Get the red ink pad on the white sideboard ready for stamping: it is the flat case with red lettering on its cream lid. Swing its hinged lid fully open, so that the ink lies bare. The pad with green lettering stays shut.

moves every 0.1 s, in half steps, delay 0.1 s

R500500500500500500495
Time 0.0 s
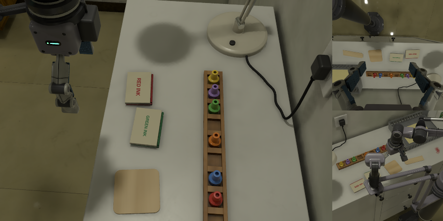C557 R466599333500600500507500600106

R503506510500490500500
R509516523499476498488
R514524531496466498500
R516530535496464498482
R518532538499462498500
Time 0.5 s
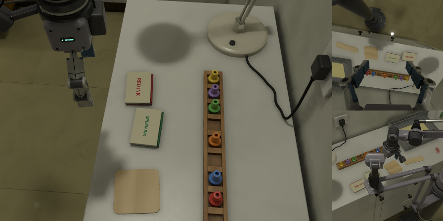C557 R469605339502600499484502599088

R516532539499462498494
R517532537499462498500
R517532537499462498494
R515532538498464497500
R515534538496462498494
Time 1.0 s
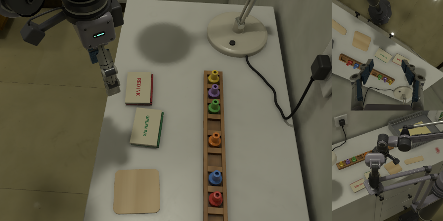C557 R473614350504600498450504586075

R515536533496462498500
R515538533499462498494
R515538533499464498500
R514540531499464498500
R513540530498462497500
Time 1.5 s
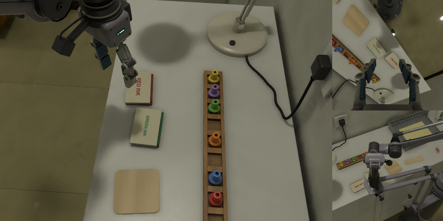C557 R477625359507600498422507563062

R512542528498462497500
R511544526499464498500
R511544523497464499500
R509546520496462498500
R507548517498462497500
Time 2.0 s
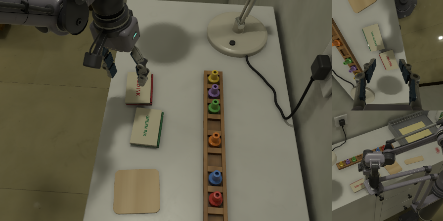C557 R480637366510599498405510531062

R504544511499464498500
R504538507497464499500
R503530505499472498500
R501520502499484498500
R500512500500492500500
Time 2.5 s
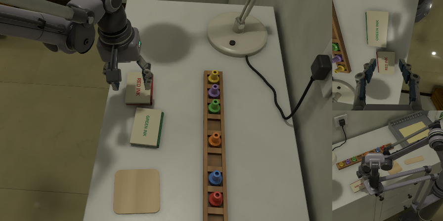C557 R481647368512599500401512503062

R500506500
R500504500
hold
hold
R501502502
R505516504
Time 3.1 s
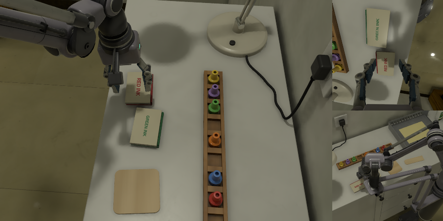C557 R481648368512599500401512502062

R510530508
R509532507
R506528503
R509520499
R513514499
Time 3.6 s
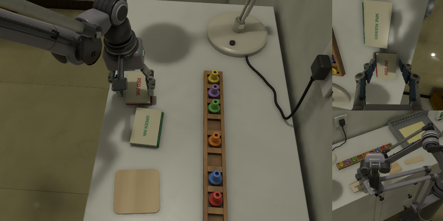C557 R483655369512599500401512502062

R512514500
R505514501
R500512500
R500512500
R497514499
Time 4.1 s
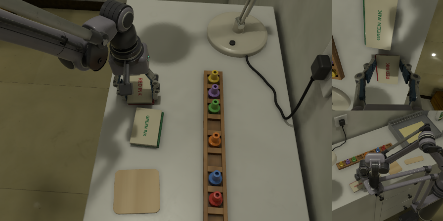C557 R485658369513599500401513502063

R497514499
R497514499499500503500
hold
hold
R495518499
R491522501500500504494
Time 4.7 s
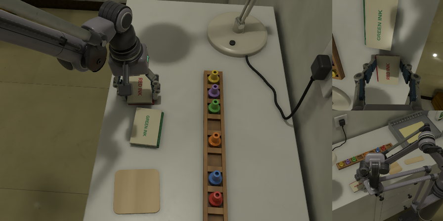C557 R486658369514599500401514502064

R488522500
R486522499500500507500
R484522500500500512500
R484520500500500516500
R487520501500500516500
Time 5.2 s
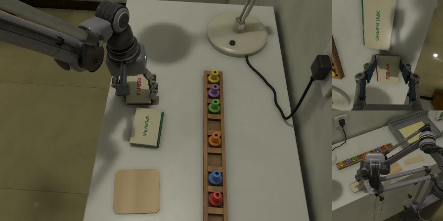C557 R484658369513599500401513502062

R489520502500500516500
R487520501500500516500
R488520500500500516490
R487520501500500516500
R489520502500500516500
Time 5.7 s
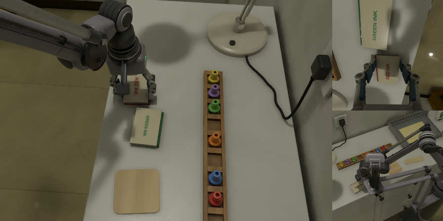C557 R483657369508600500400508502061

R488522500500500516500
R487522501500500516500
R488522500500500516500
R489518502499500519504
R491512501499500526500
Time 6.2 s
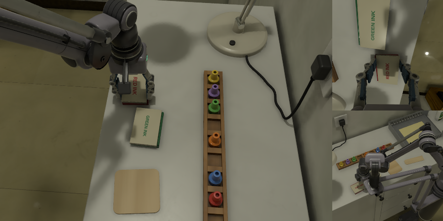C557 R482657369502600500400502502060

R496506500499500531500
R500502500501500534500
R503500501500500535500
R505500501500500535500
R505500501501500537500
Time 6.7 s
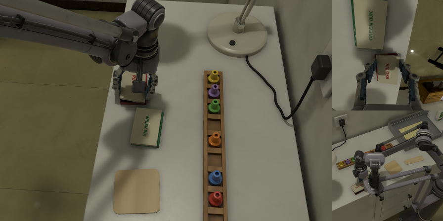C557 R482655369476597500403476502060

R507498500501500537500
R507500500501500534500
R507500500500500532500
R507500500500500528500
R504498500500500516500
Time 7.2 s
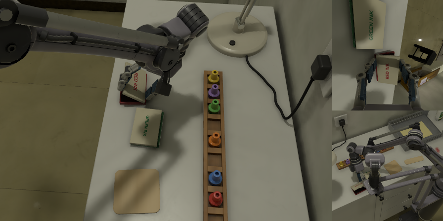C557 R484653369447585501415447501060

R504496500500500507500
R512496500502500503500
R522496501
R524498502502502499500
R523500500
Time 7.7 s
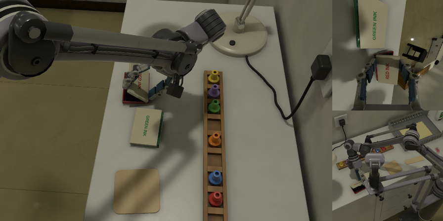C557 R488652369442582501418442501060

R514500501
hold
R500500500
hold
hold
hold
R500500500500500500510
R500500500500500500509
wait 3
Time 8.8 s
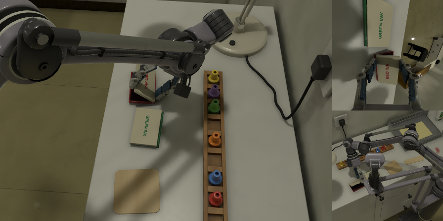C557 R491652369443582502418443501060

hold
hold
hold
R501500497500500493500
R501498497504502479500
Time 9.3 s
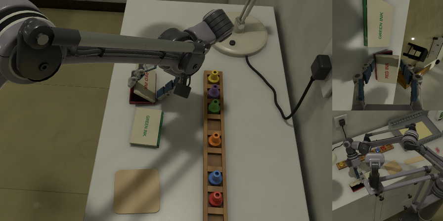C557 R491652369444583502417444501069

R499496498507504468500
R496494498508504465497
R496492498508504463500
R495492499508504463500
R493492500509502464495
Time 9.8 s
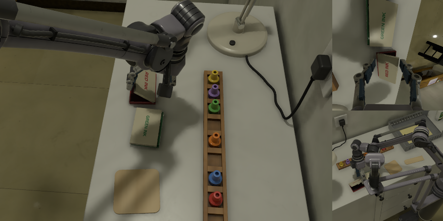C557 R490651369474596510403474502066

R492494498511502463500
R492494498511502463495
R492496498509500464500
R490496499509500464494
R490496499509500464500
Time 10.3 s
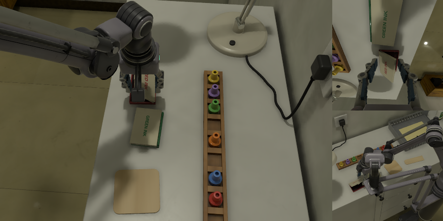C557 R487649368508598520400508502049

R492498498509498464494
R495498499508496463500
R495498499508496463494
R495500499509496464500
R499498498508498470495
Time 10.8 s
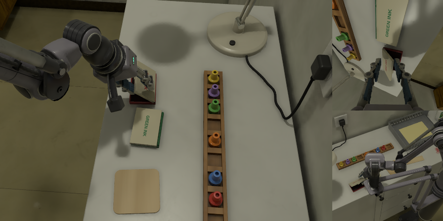C557 R486649368540587529409542501036

R504494500507498480500
R509490499504498486500
R509490499503498489500
R506492499502498492500
hold
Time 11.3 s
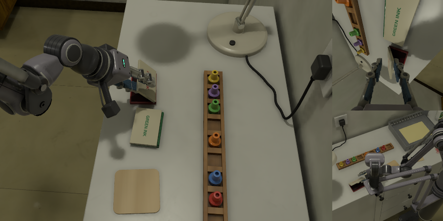C557 R487646368551579534416554501031

hold
R501500502500500500476
hold
R500500500
hold
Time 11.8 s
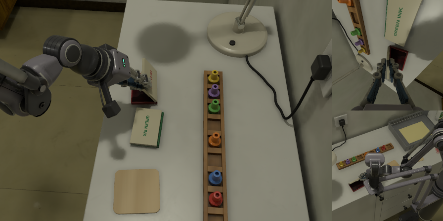C557 R488646368552579534416554501005

hold
hold
R509498499500500516497
R518494499500500532500
R521494500499500538500
R521496500501500537500
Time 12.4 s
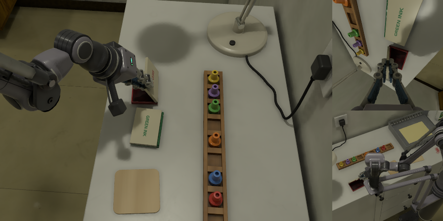C557 R490645368539586533409541501005

R521496500502500538500
R522498501502500538500
R522500501501500537500
R522502501501500537500
R522504498502500538500
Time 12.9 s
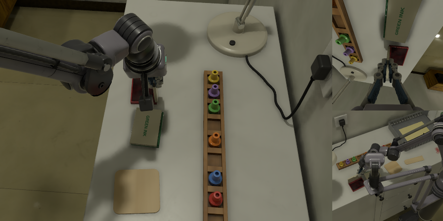C557 R496644368506594534400506501004

R522506498502500538500
R522506501501500537500
R519506501500502535513
R512506500500500521500
hold
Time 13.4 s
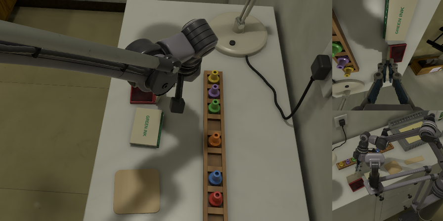C557 R501645367474590534404472502011

R500500500
R503500498499502498500
R521500500499502491500
R535500500500500484500
R532506500500500479500
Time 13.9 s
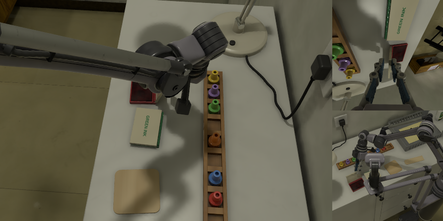C557 R505646367477591535403475502019

R522512498498500473500
R514518501499500470500
R512520500501500469500
R511522498500500472500
R507522500499500475500
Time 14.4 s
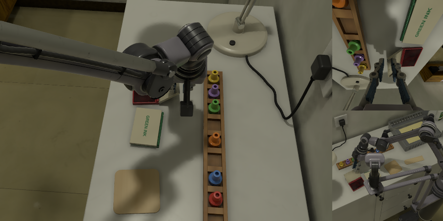C557 R510650367501594534400501502019

R503522501500500479500
R502518499500500484500
R500514500499500491500
R500510500
R500506500
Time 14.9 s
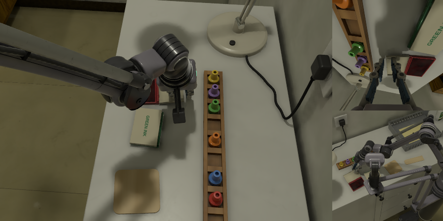C557 R511655367515593534401515501019

hold
hold
R500490500
R500478500
R496456500
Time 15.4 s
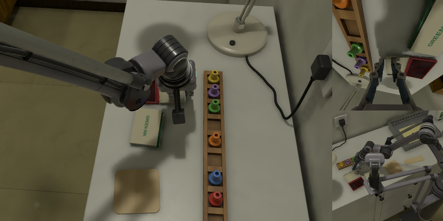C557 R511654367515593534401515501019

R488436500500500500540
R477422500500500500540
R468418500500500500540
R463428501502500499540
R466444501502500499540
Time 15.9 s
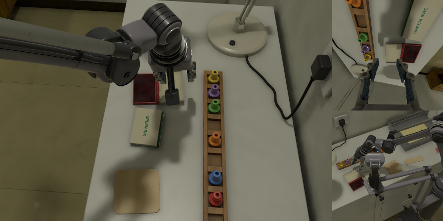C557 R505635367515593534401515501066

R479470500500500500531
hold
R498500501
hold
hold
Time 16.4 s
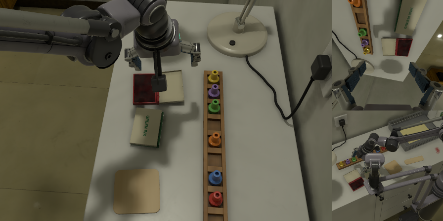C557 R501629367515593534401515502106

hold
hold
hold
hold
hold
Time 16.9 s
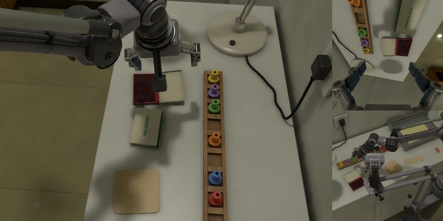C557 R501629367515593534401515502106

done
